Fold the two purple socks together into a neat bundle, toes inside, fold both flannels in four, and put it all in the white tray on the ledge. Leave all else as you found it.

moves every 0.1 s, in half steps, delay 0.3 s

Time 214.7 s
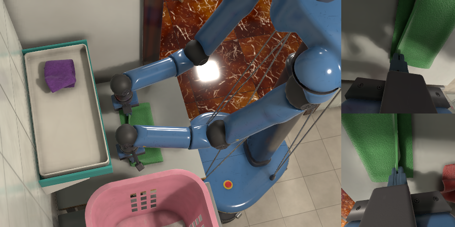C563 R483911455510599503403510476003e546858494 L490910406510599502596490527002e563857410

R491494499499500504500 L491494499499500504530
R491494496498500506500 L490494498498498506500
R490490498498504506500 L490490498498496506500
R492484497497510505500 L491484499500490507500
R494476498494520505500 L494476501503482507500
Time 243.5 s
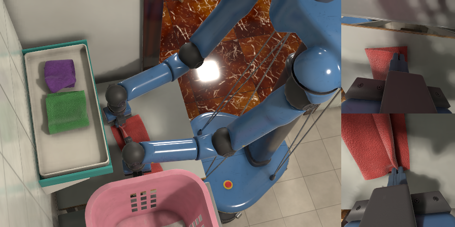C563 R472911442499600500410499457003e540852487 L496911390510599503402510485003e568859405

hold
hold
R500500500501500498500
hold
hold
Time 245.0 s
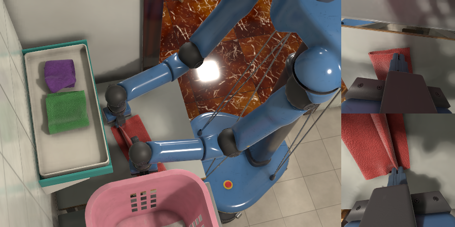C563 R473911442500600500410500457003e540851487 L502910391510599503402510485003e574862405

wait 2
R497498500499500502540 L500500497499500502540
R496498499500500503540 L497500498499500502540
R494496498499500504540 L493498495498500503540
R491496496499500504536 L492496494499500504540
R491496496499500504500 L491494496499500504539
R491492496498502506500 L491492496498502506500
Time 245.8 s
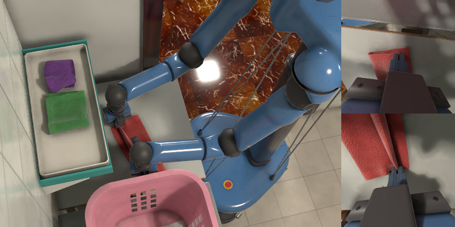C563 R472910442498600500410498457015e540852487 L501910391509600502402509485003e574862405

R491486496497506505500 L491488496497506508500
R492480497495514504500 L492480497495514507500
R497474498494524501500 L494474498494522505500
R501472498494532498500 L497472498492528504500
R504478498493534495500 L502480501492530504500
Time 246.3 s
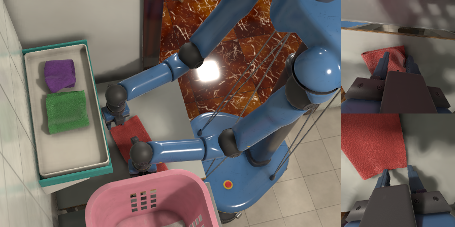C563 R469908441494600498409493460044e540852487 L499908389503600500401503488044e574862405

R507488497492536494500 L504488505493530503500
R508494499492536494500 L504492505494530501500
R510494500493536495500 L504494505494530501500
R510494500495536494500 L505496503493530503500
R508494499492536494500 L505496503493528503500
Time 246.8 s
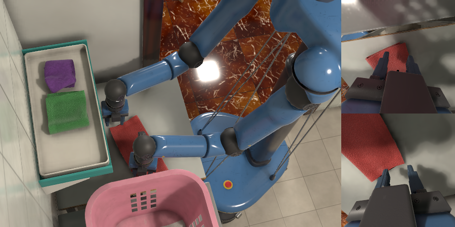C563 R470903440495600493401494491044e540852488 L498903390499600494401500515044e576863407

R507496500490536498500 L503498502492528504500
R507502500488534499500 L503502502493528507500
R507506500488532504500 L506504499492528511500
R507508500485532507500 L504506498491528513500
R507508500485534507500 L504508498491530513500
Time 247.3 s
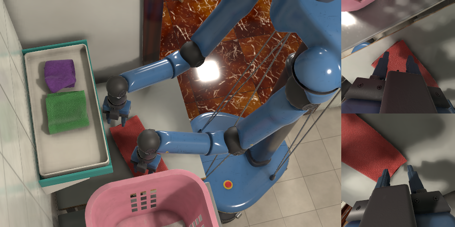C563 R473902440495599487403499525044e543855491 L499902390493599488409499542044e581865409

R504508501485534507500 L505508496492530514500
R504508501484532509500 L503508495491528516500
R505508503483532507500 L502508497490528515500
R505508503483534507500 L503508500491528513500
R503508502485534507500 L503508500492528514500
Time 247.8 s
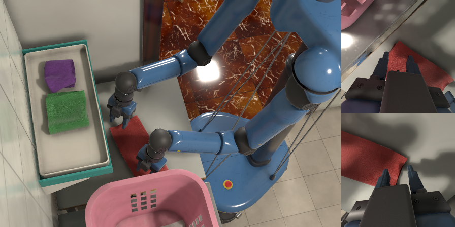C563 R474904440484596476416499554044e551861496 L501904390477596484425493566044e592869410

R504508501485532507500 L504508498491528516500
R505508503484532509500 L504508498491528516500
R505512503485530507500 L503512500491526513500
R503514502488526506500 L503514500492522511500
R502522501492518504500 L503522500495516507500
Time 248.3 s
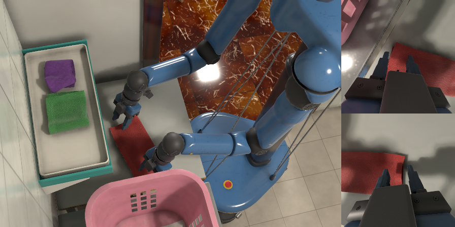C563 R475906441469590470437505578044e561866502 L501906389459590485447490584044e603871412

R502530501496508502500 L503530500498508503500
R502528501 L500528500
R500520500 L500520500
R500510500500500500500
hold
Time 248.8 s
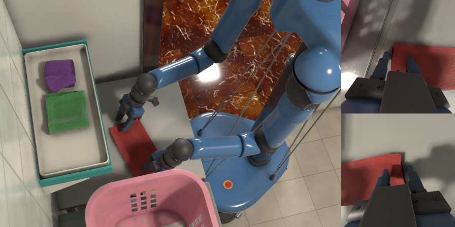C563 R476912441460586469451509587044e566868504 L502912389451586487461491592044e609871413

L500506500
hold
R500504500
R497496500
R492488497
R486490492
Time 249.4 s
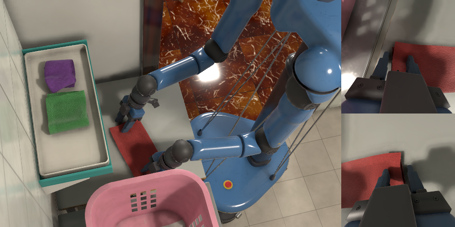C563 R476913441460586468451510587044e566868504 L502913389450586487461491592044e609871413

R482498487
R487508491
R495514497
R500512500
hold
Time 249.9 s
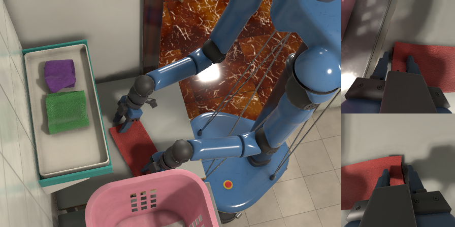C563 R473912439460586469451509587044e563867502 L502913389451586487461491592044e609871413

hold
hold
R500506500501500498460 L499506502501500498460
R501506496501500498460 L497506505501500498460
R504504491502500501460 L496506509500500500460
R506504487 L494506513
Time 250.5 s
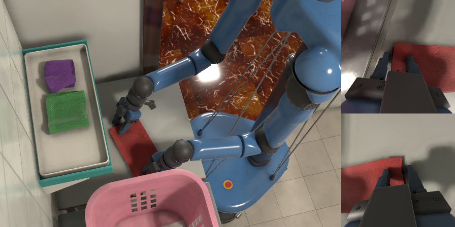C563 R473913439460586468451510587044e562866502 L502913389450586488461491591044e609871413

R506506487500500500464 L492506514500500497460
R505508489501500498500 L494506513
R503508492 L495508507
R502508494 L498508503
hold
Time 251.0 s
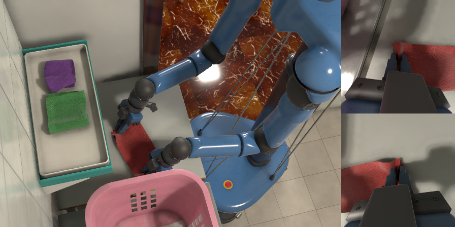C563 R474913436460586468451510587004e563866501 L500913393450586488461490592007e607871413

L497508500
R498508499
hold
R498498499 L497498500
R500484500 L500484500
R500464500 L500464500
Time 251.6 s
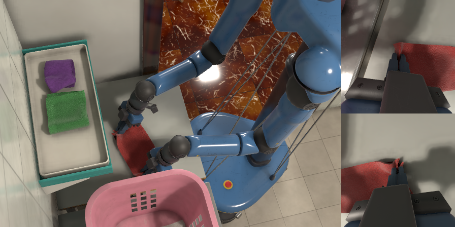C563 R475913435460586468451509587004e563866501 L500913393450586488461491592007e607871413

R500450500 L500450500
R502454501 L502454501
R502468501 L503468500
R500484500 L503484500
L500496500
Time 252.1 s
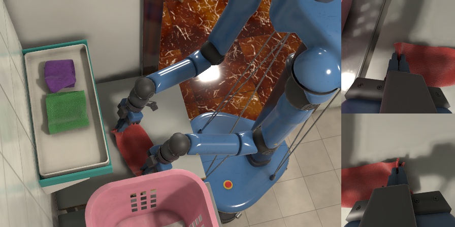C563 R475905435460586469451509587004e562866500 L499905393451586488461491592007e605871412

hold
hold
hold
R502500501
hold
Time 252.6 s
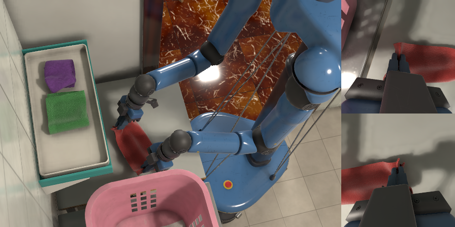C563 R475902435460586469451509587004e562866500 L500902393451586488461491592007e605871412

R502496501 L500496500
R502480501499504502500 L498482499499500502500
R504460501499506504500 L497460498498502503500
R510432500497510508500 L495430494497506508500
R514408500496514509500 L493408493496508509500
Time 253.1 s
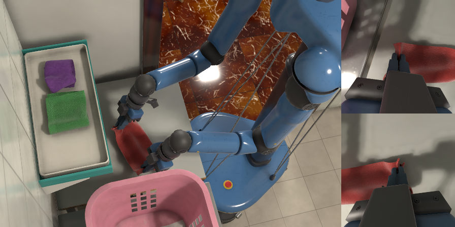C563 R475901435460586469452509587004e562866500 L500901394451586488461491592007e605871412

R515396503496514509500 L492398494496508509500
R515394503496516509500 L492394494498508510500
R513396502496516509500 L490394493498508510500
R513396502496516509500 L489396492498508510500
R515394503496516509500 L489396495498508510500
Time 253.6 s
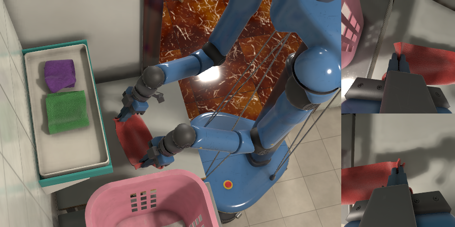C563 R478879436450582470460509591004e563866498 L498879392443582488467490594007e598870411

R513394502496516509500 L489394495496508509500
R504396498496514509500 L486394492496506509500
R493398495498510510500 L478396490498504510500
R477398491498506510500 L468398487498502513500
R465402488498504510500 L460402487497502515500
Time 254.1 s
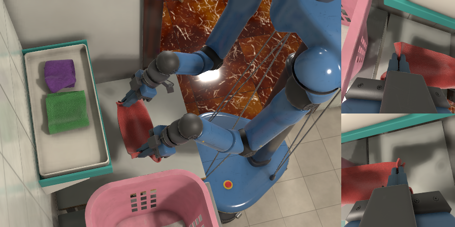C563 R482850436439575475473510596004e557861489 L495850390435575490474490596007e582866406

R454410485499502509500 L453408484496500517500
R447420482498502506500 L447416482495500514500
R433446477500502500500 L432440479498500503500
R418474474502500494500 L418464474500500493500
R407492472502498490500 L409480473501502484500
